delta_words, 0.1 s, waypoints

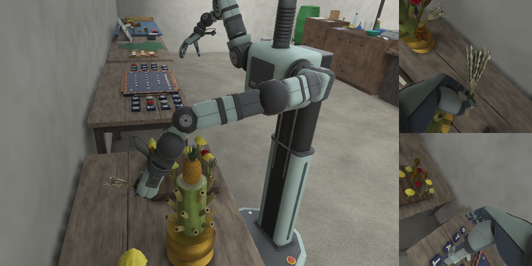R -38 354 1527, 0 100 0, -90 0 -43, 81, tips 13 -10 103, 18 89 104, 3 90 105, -11 90 102. L -164 519 639, -46 57 68, 12 -72 68, 1, tips 13 -30 103, 13 -50 105, 5 -38 53, -8 -36 48. Base. Camera 1513, 1 47 88, 100 -3 0

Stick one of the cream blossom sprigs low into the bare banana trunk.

R away 1 tipaway 0 L right 23 down 28 near 45 tipaway 0 close 1t501493498i501507498m500500500r500501501 B500499500
